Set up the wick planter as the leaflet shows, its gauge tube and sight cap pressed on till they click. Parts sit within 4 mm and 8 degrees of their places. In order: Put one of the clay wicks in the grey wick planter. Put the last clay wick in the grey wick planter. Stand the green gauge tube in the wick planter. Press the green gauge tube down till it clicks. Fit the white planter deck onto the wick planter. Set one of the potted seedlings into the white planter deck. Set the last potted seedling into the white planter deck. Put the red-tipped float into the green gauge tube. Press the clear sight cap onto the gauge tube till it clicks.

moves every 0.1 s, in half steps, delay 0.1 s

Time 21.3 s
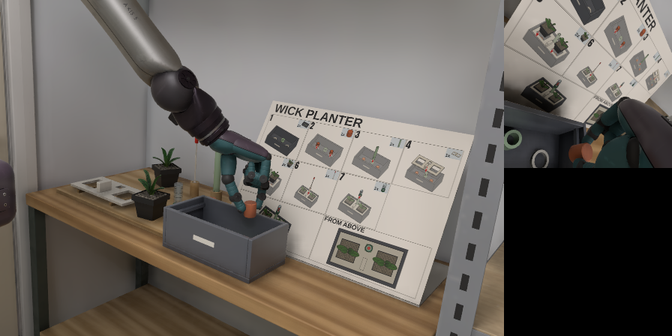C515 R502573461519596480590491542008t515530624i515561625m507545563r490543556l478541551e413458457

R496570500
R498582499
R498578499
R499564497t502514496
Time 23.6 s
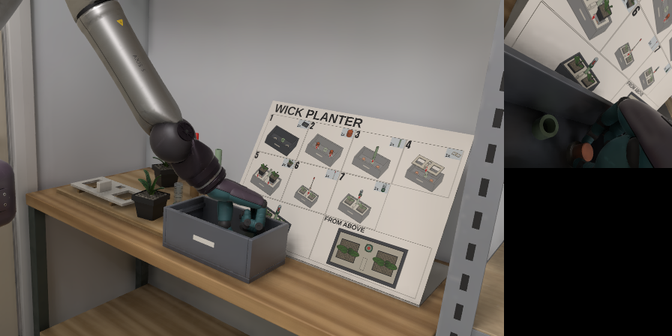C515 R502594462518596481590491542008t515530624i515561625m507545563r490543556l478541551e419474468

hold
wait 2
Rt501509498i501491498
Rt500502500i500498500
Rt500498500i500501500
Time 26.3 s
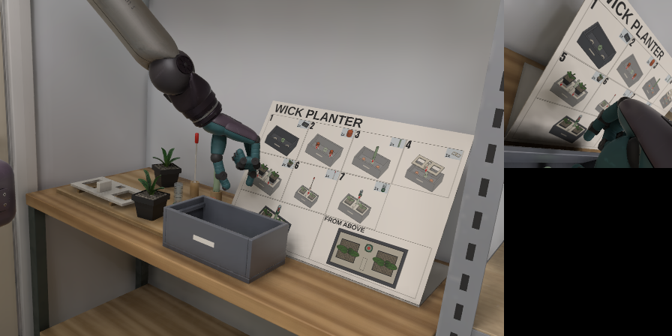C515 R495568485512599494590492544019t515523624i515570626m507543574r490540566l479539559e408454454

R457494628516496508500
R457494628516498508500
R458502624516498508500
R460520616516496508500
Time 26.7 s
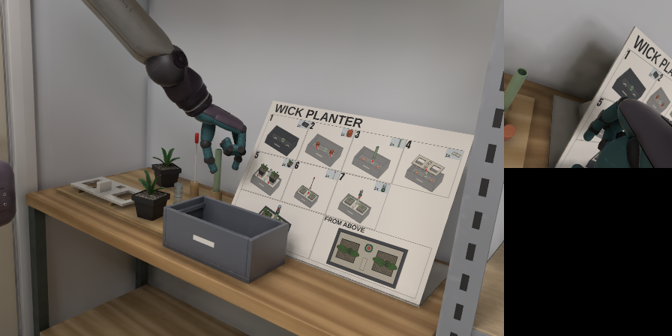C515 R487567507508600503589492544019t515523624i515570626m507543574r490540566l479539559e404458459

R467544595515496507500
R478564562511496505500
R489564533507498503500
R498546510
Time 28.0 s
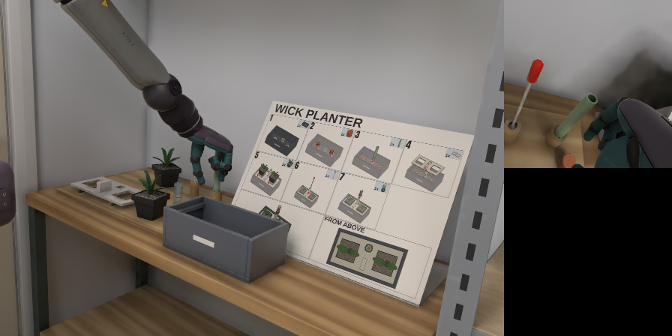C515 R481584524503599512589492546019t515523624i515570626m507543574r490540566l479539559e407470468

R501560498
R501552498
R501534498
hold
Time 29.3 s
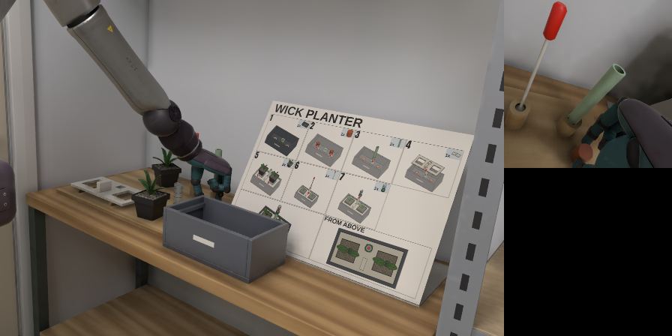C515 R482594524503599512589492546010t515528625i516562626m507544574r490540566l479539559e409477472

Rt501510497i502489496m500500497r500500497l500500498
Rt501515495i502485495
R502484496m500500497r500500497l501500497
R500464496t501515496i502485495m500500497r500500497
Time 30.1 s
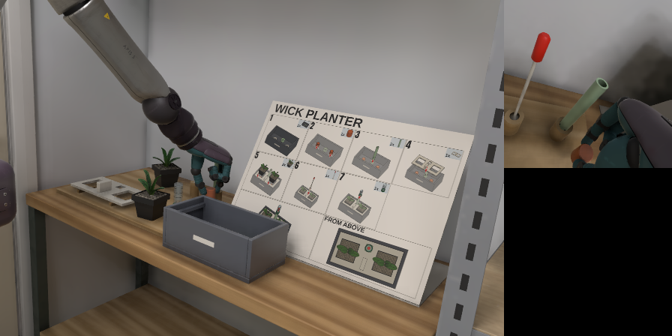C515 R482584522504599512589491544008t515529624i516560625m507544568r491540560l479540555e406468467

R499438401497516505500
R498456385497516505500m500500497r499501498l500501498
R499472378497516507500
R499480374497514505500m500501498l500501499
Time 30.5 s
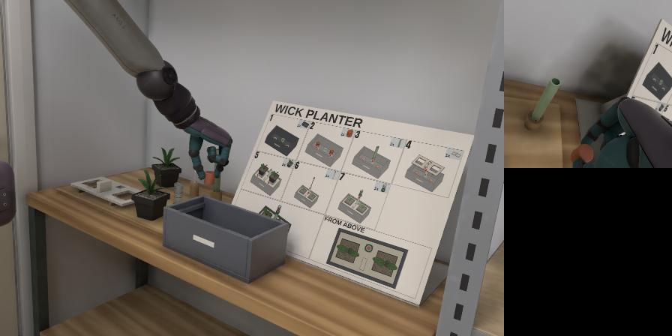C515 R481574506502599511593494537008t515529624i516560625m507544565r490541557l479540552e405457457

R499482377497514505500m500501498r500501499l500501499
R497482382497514505500
R499494401497512505500
R499512425498510504500t502515496r500502499
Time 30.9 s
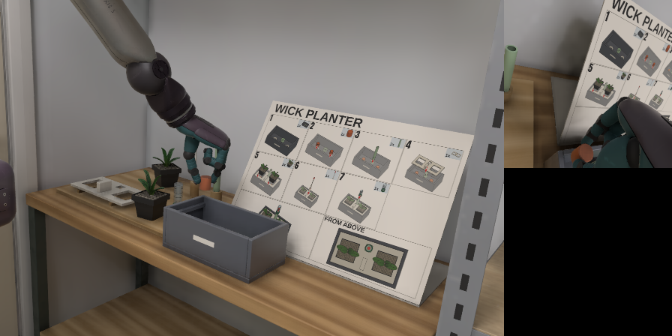C515 R481571486500600509596498529009t515529624i516560625m507545563r490542556l478541551e406449448

R499520453
R499516478
R500506491497502501500
hold
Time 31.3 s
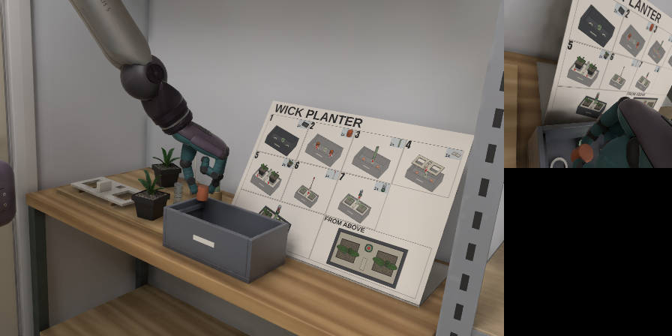C515 R481573479499600509597499526009t515529624i516560625m507545563r490543556l478541551e409449448

hold
R499498497500500500500
R501504498
R501524498503498499500
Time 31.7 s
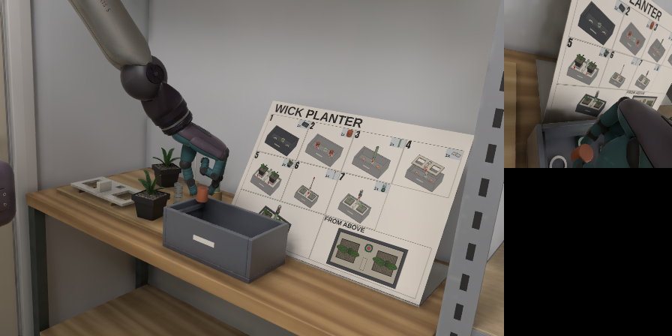C515 R481573478499600508597499525009t515529624i516560625m507545563r490543556l478541551e408449448

R502548501
R502572501
R502580501502500501500
R501574498
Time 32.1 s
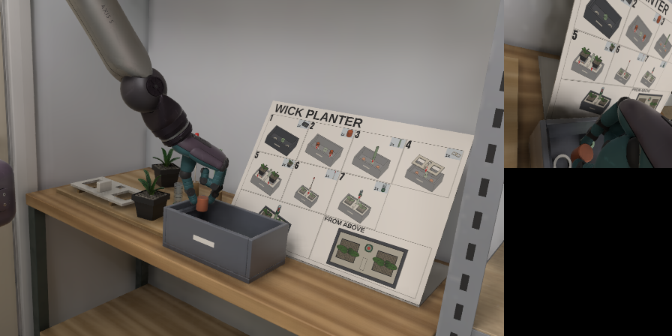C515 R481581479499600509597499526009t515529624i516560625m507545563r490543556l478541551e414456454

R502556496
R499534497
hold
hold
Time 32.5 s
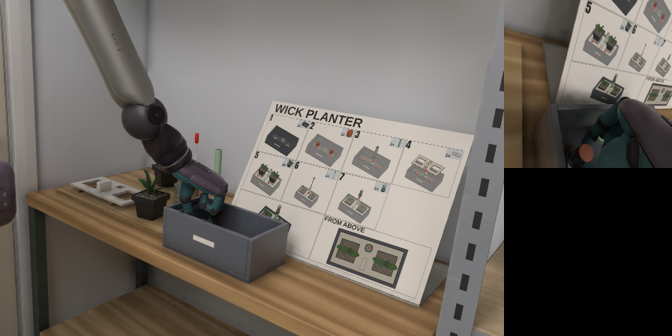C515 R481591479498600509597499526009t515529624i516560625m507545563r490543556l478541551e418461458

hold
hold
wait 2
R499504497e491508509
R499508497e494512513
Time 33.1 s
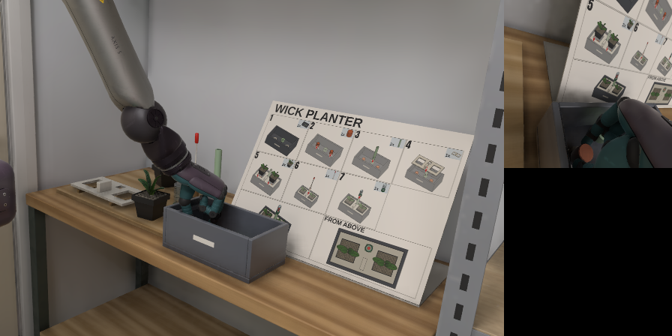C515 R481591479498600509597499526009t515529624i516560625m507545563r490543556l478541551e418461459

R499512497e496514514
R501512498e504512511
R502512496e505512509
R501512498e506512507
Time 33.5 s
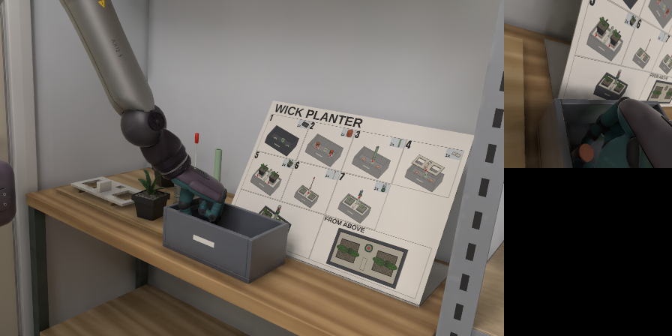C515 R481593479498600509597499526009t515529624i515560625m507545563r490543556l478541551e417463460

R501508498e504508506
Re501504503
R501498498
hold
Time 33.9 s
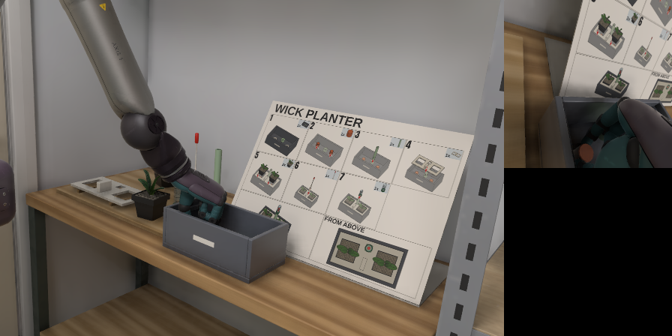C515 R481594479499600509597499526009t515529624i516560625m507545563r490543556l478541551e418464461

hold
hold
R499500497
hold
Rt501508498i501492498
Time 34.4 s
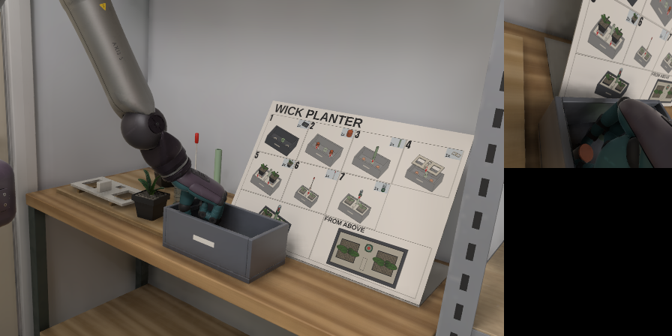C515 R481594479499600509597499526009t515529624i516560625m507545563r490543556l478541551e418464461

Rt500501500i500499500
Rt500498500i500502500
Rt500496500i500504500
Rt500491500i500511500m500500502r500499502l500499501
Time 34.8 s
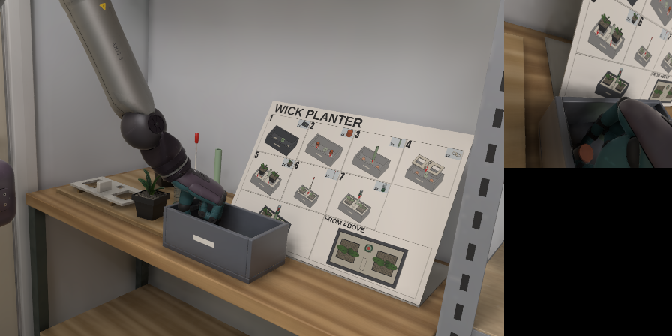C515 R481594479498600509597499526013t515526624i515563626m507545563r490543556l478541551e418464461

Rt500489500i500514500m500499505r500498504
Rt500494500i500510500m500498508r500497505l501498505
Ri500504500m499499507r500499506l501499504
Rt500501500m499500506
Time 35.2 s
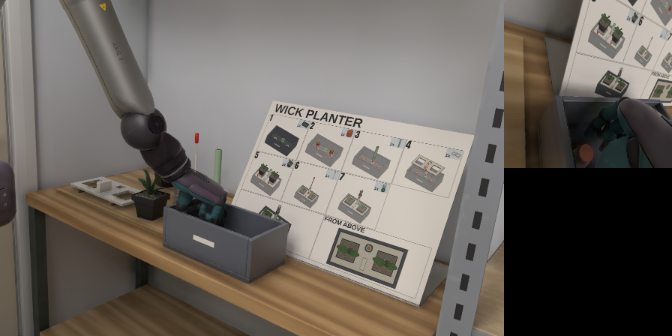C515 R481594479498600509597499526027t515518624i515576626m507543571r490540561l479539555e418464461

Rr500500504l500500502
hold
Rl500500502
Rr500500501
R501498498l500500502
R501488498
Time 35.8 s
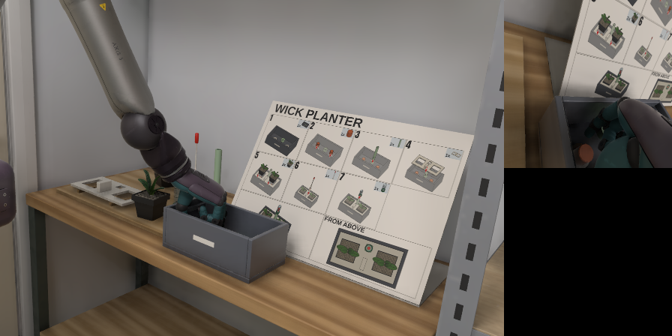C515 R481594479498600509597499526026t515518624i515576626m506544574r490540566l478539558e418464461

R501464498
R499436497
R499412497
R499402497
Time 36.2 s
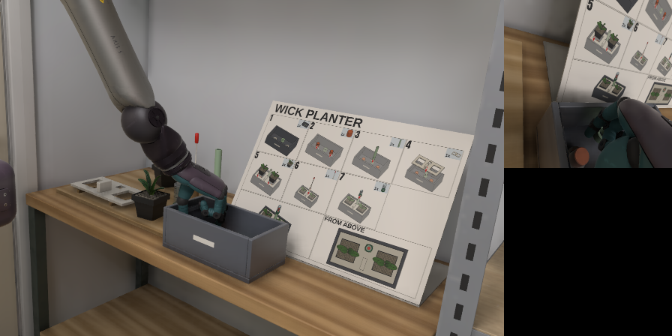C515 R481588479499600509597499526026t515518624i515576626m506544574r490540566l478539559e414457456

R500406500
R500426500
R499456497
R499482497
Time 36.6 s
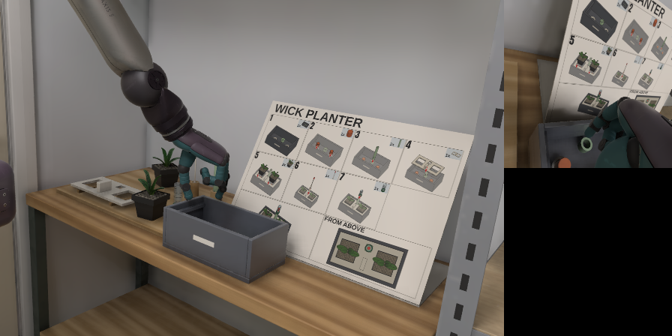C515 R481573479499600509597499526026t515518624i515576626m506544574r490540566l478539559e409449447

hold
hold
hold
Rt500499500i500501500m500500501
Rt500494501i501508501m500501508
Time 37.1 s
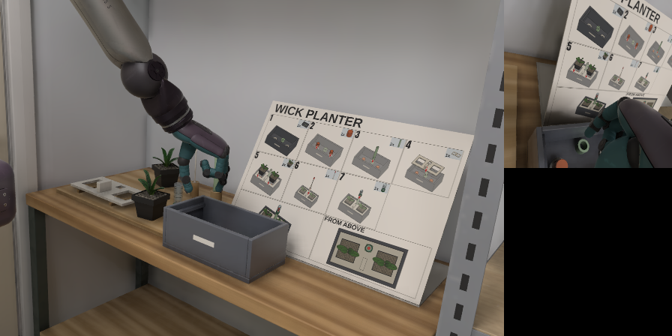C515 R481572479499600509597499526027t515518624i515576626m506544574r490540566l478539559e408448447

Rt500483501i501518501m499511532
Rt500475500i505525499m499540547
Rt500477498m500553539
Rt500486497i506511497m501547517
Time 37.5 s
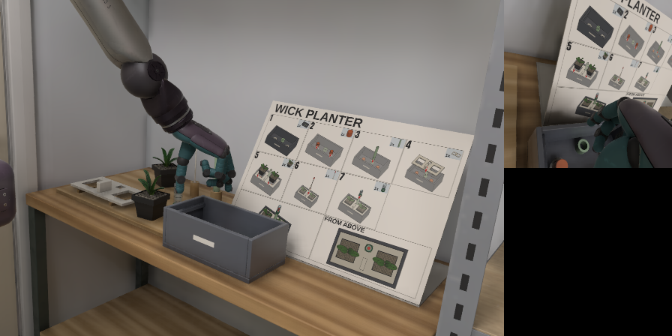C515 R481572479498600509597499526082t515493625i520601626m505579623r490540566l478539559e408448447

Rm501526502
Rm501512499
hold
hold
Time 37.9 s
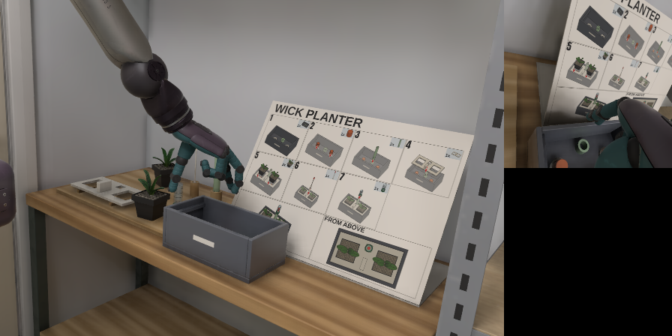C515 R481572479498600509597499526096t515488623i523602626m506606625r490540566l478539559e408448447

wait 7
R503492528499494497500t500516502i501492500m500489500
R504484559497488497500t500518502i501491500m500488500
R505476595495480496500t500515501i500491499m500488500
R504472612494478493500t500511500i500491499m500488500
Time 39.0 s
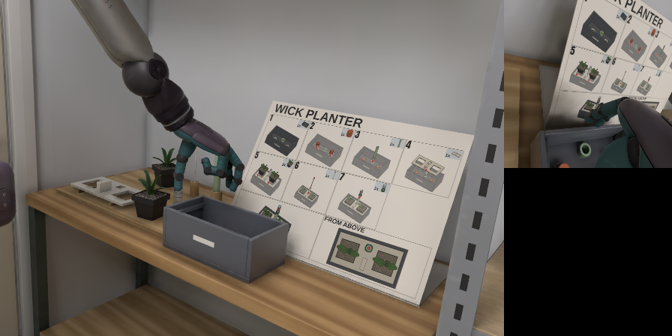C515 R481571484499600508596498530077t515503625i524593626m506596625r490540566l478539559e407450449

R503470622494476493500t500512500i500489500m500488500
R503468627496474494500t500513500i500488500m500488500
R505468628496474494500t500511500i500488500m500488500
R506468626496474494500t500509500i500488500m500488500
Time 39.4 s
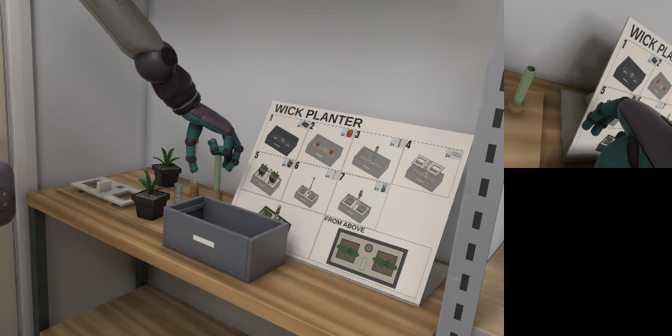C515 R482566505502600505590496543048t515517625i524580625m506581625r490540566l478539559e405453454

R505470623496476494500t500501500i500499500m500498500
R506470617496476494500t500507498i500496499m500497499r500500498l501500499
R503474603498480495500t500501500i500498500r499500500l501500500
R504478583498482495500t500506499i500494500m500495499r500500499l500500499
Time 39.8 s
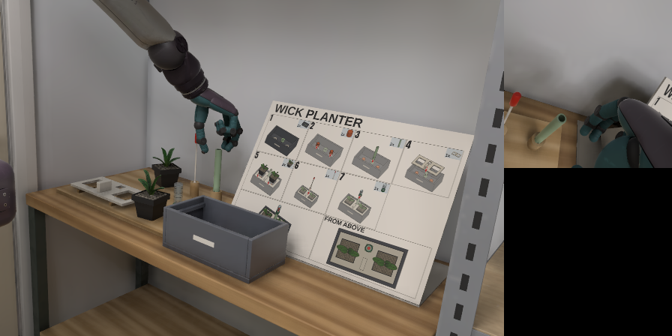C515 R483561526505600502583495555033t515525624i524572625m506573625r490540565l479539559e408459458

R501486551t500499501i500498501m500497501r500500501l500500501
Rt500503499i500499499m500499500
Rt500498501i500501500m500499501
R501498498t500498500
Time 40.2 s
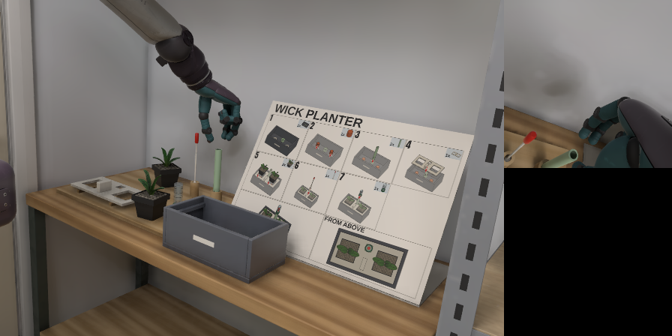C515 R483559534506600502579494561028t515527624i524569625m506570625r490540566l479539560e409461460

hold
hold
R501522498
R503544499
R503566499501500503500
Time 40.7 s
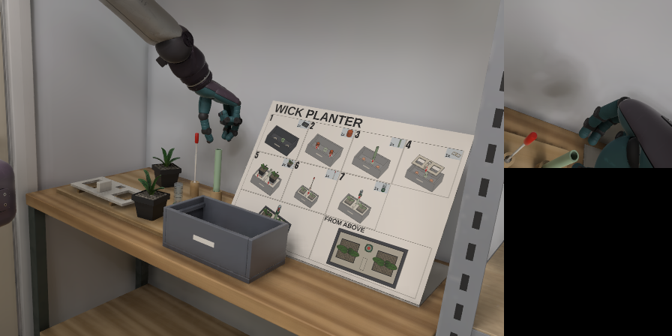C515 R483562535506600502579494561030t515524624i524570625m506569626r490540566l479539560e409462461

R503568499
R502562496
R502548496
R502530496
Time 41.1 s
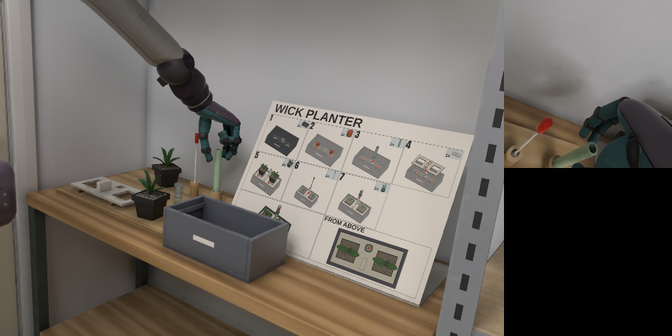C515 R484573535505600502579494561030t515524624i524570625m506569626r490540566l479539560e412468465

hold
hold
hold
R499498497t500505500i500495500m500494500
hold
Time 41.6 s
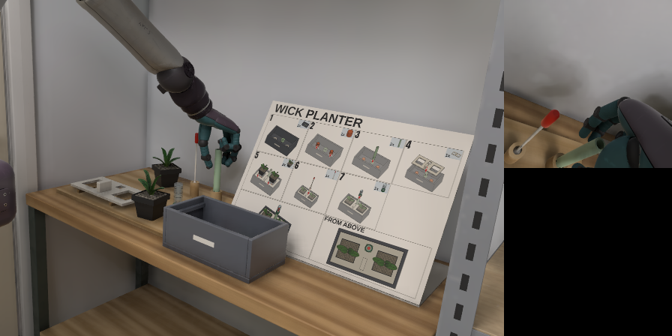C515 R484574535505600502579494560028t515525624i524569626m506568626r490540566l479539560e412469466

Ri500494500m500494499
Rt500504500i500494500m500494499
Ri500494500m500494500
Rt500504500i500494500
